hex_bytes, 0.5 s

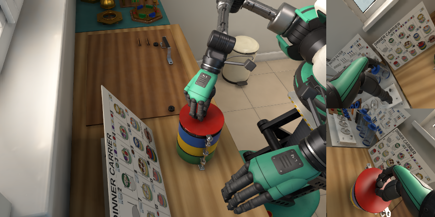R 135 611 538, 7 100 -2, -61 2 -79, 14, tips 16 32 124, 25 64 125, 6 59 124, -10 43 56, -22 42 51. L 194 487 232, 0 100 0, 98 0 18, 96, tips 15 12 123, 21 -106 124, 4 -106 125, -13 -107 122, -28 -104 102. Base. Camera 802, 2 74 67, 100 -2 0

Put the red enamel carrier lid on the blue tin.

7F77FF8AA7D8815856FFF800800800800800800800800800800800800800800800800800800800800800000800800800800800800800800800800800800800800800800800800
